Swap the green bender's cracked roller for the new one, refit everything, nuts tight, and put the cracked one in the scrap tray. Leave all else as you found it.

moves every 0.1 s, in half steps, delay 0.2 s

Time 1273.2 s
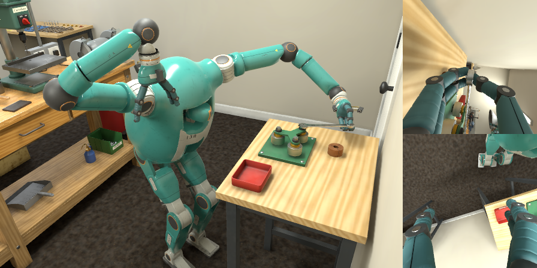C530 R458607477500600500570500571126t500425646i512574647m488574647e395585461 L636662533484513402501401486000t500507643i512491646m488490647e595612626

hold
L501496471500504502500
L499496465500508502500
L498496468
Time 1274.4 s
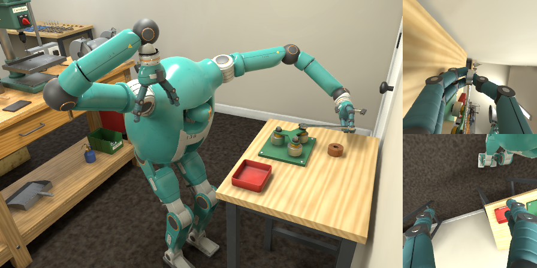C530 R458607477500600500570500571126t500425646i512574647m488574647e395585461 L636662530479513403500401486000t500507643i512491646m488490647e596613622

L497496464500512500500
L497498466500510502500
hold
hold
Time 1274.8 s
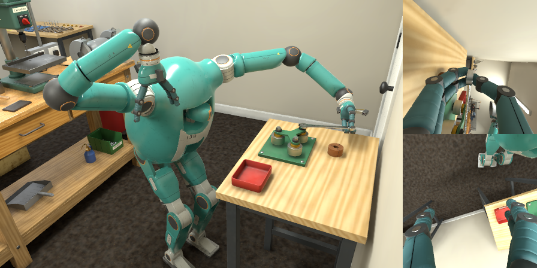C530 R458607477500600500570500571126t500425646i512574647m488574647e395585461 L636662528474514404499401486000t500507643i512490646m488490647e597615619

hold
L497496472500504502500
L495496464500508502500
L496496466
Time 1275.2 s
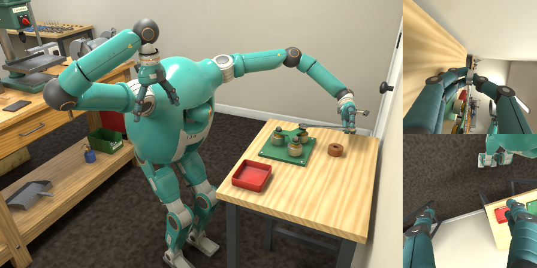C530 R458607477500600500570500571126t500425646i512574647m488574647e395585461 L636662528473513405499401486000t500507643i512490646m488490647e597615618

hold
hold
L497496476
hold
L496496470500502502500
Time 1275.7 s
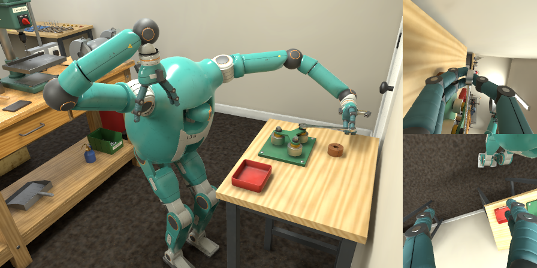C530 R458607477500600500570500571126t500425646i512574647m488574647e395585461 L635662526469514406499401486000t500506642i512490646m488490647e597617615

L494496467500504502500
hold
hold
hold
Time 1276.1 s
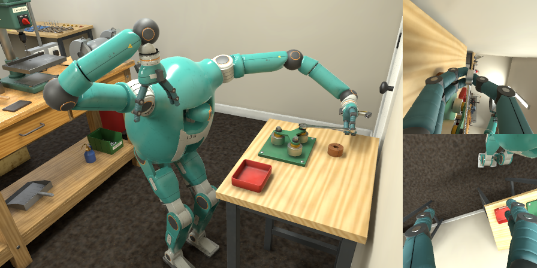C530 R458607477500600500570500571126t500425646i512574647m488574647e395585461 L635662525468514406498401486000t500506642i512490646m488490647e598617613

L499496486
L504496497500498502500
L505496507500494502500
L507496513500492500500
L507498513500492500500
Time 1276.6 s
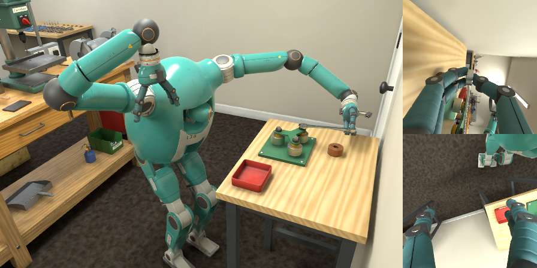C530 R458607477500600500570500571126t500425646i512574647m488574647e395585461 L635662526468514406499401486000t500507643i512491646m488490647e598617613

L507498513500492502500
L504498509500494502500
L503498506
L504500499
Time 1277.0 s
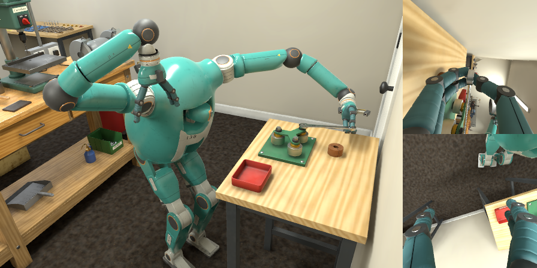C530 R458607476500600500570500571126t500425646i512574647m488574647e395585461 L636661528473513405499401486000t500507643i512491646m488490647e597616618

L505500495
L507498495500502502500
L509498494500504500500
hold
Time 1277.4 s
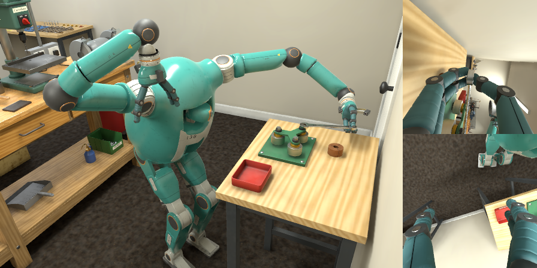C530 R458607476500600500570500571126t500425646i512574647m488574647e395585461 L637661529474513404500401486000t500507643i512491646m488490646e597616618

hold
hold
L513496502
L522494500
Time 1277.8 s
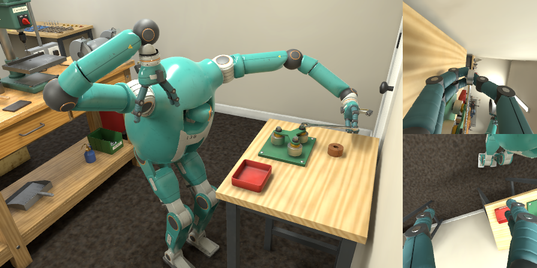C530 R458607476500600500570500571126t500425646i512574647m488574647e395585461 L638661528472514405499401486000t500507643i512491646m488490646e597617615

L520486498
L514480499
L508484500
hold
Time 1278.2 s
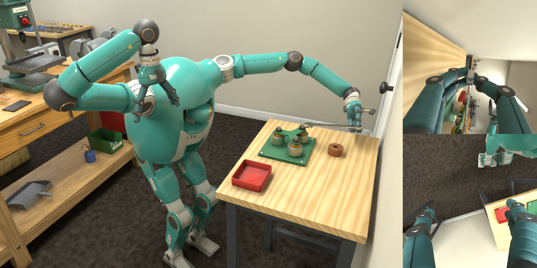C530 R458607476499600500570500571126t500425646i512574647m488574647e395585461 L642660528472514405499401486000t500507643i512491646m488490646e598619613

L500500500t500474483i500522488m500525487
hold
L500498500
L495496493
L489496484500498502500
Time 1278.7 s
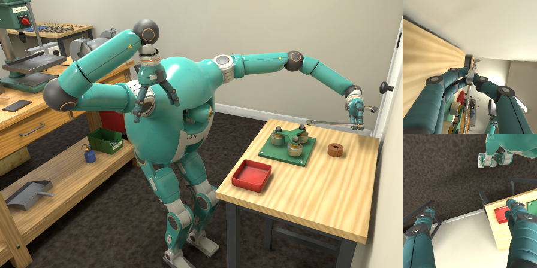C530 R458607476500600500570500571126t500425646i512574647m488574647e395585461 L643658528472514405499401486000t500507643i512491646m488490647e598618612

L478500470498494502500
L469504455498492502500
L461506444499492504500
L458508443499492504500
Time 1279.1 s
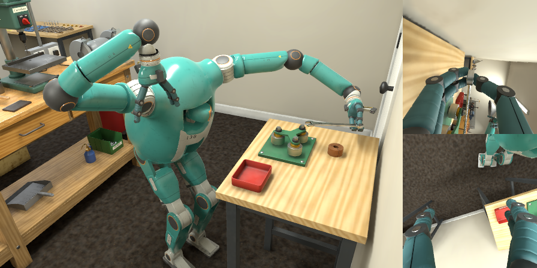C530 R458607476500600500570500571126t500425646i512574647m488574647e395585461 L640658524474513404500401487000t500507643i512491646m488490647e598616613

L467506455498492502500
L478504472498494502500
L489502488
hold
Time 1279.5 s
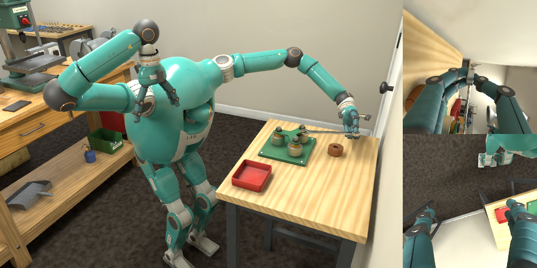C530 R458607476499600500570500571126t500425646i512574647m488574647e395585461 L632659513480511403502401488000t500507643i512491646m488490647e597614614

hold
L500502498500500500500
L499504496500500498500
L497506496
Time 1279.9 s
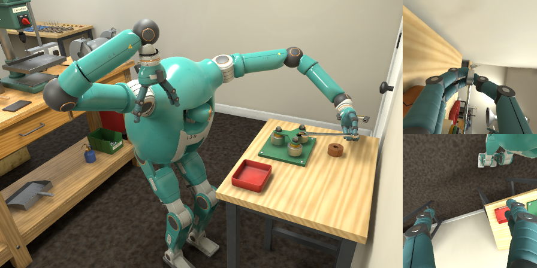C530 R458607476500600500570500571126t500425646i512574647m488574647e395585461 L631659511481511402503401489000t500507643i512491646m488490647e597614614

L496506499
L496506499
L496506501
L494506499i500521489
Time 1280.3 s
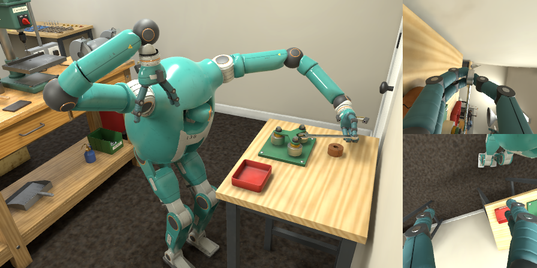C530 R458607476500600500570500571126t500425646i512574647m488574647e395585461 L630661510481511402502401489000t500507643i512491646m488490647e597615614

L492506500
L492504500
L492502502
L492502502
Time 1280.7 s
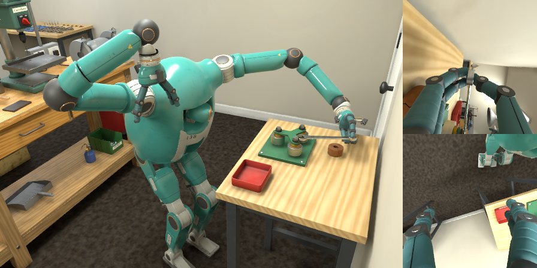C530 R458607476500600500570500571126t500425646i512574647m488574647e395585461 L629662510481511402502401489000t500507643i512491646m488490647e597615614

L494502501
L496500501
hold
hold
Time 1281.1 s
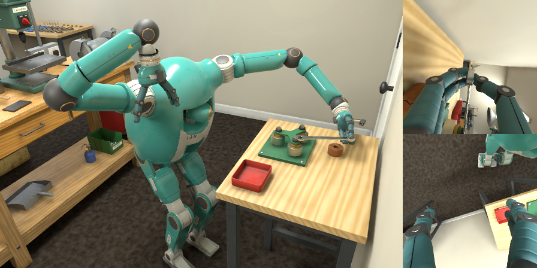C530 R458607476500600500570500571126t500425646i512574647m488574647e395585461 L628662510481511402502401489000t500507643i512491646m488490647e597615615

hold
L496500501
L492500502
L490500502
L490500500t500473482i500521490m500525488
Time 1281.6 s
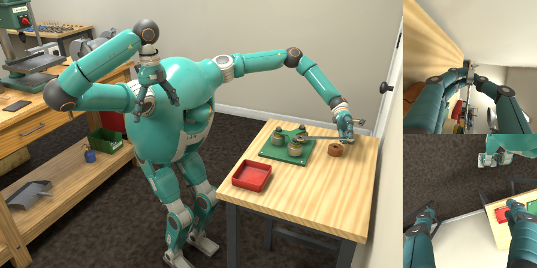C530 R458607476500600500570500571126t500425646i512574647m488574647e395585461 L627662511481511402502401489000t500507643i512491646m488490647e597615615

L489500498
L491498494500504500500
L493498477500514500500
L492498459500524502500
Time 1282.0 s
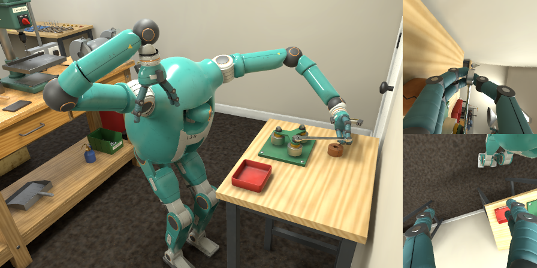C530 R458607476500600500570500571126t500425646i512574647m488574647e395585461 L625662510481511402502401489000t500507643i512491646m488490647e597615617

L490500449500530502500
L487498452500528500500
L488498468500518500500
hold
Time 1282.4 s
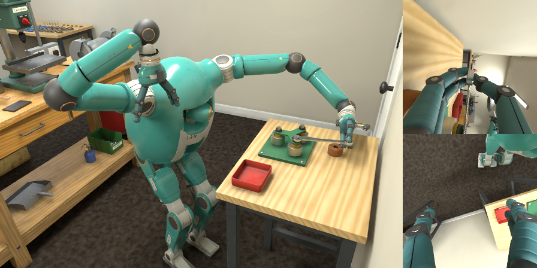C530 R458607476499600500570500571126t500425646i512574647m488574647e395585461 L623662503464511408500401488000t500507643i512491646m488490647e598618605

hold
hold
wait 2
L499500504500498502500
L500498508500494502500
